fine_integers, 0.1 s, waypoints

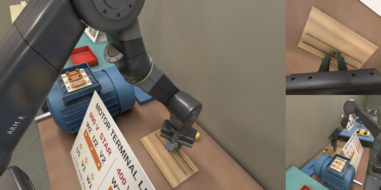R 587 -144 38, 0 0 -100, -34 94 0, 19. Base. Camera 270 -278 629, 52 49 -70, 69 -72 1
58656,-14423,3842,5440,-30920,-38,1899,0,0,0

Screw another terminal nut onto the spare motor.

58608,-14364,3272,5321,-30935,-48,1899,51,47,0
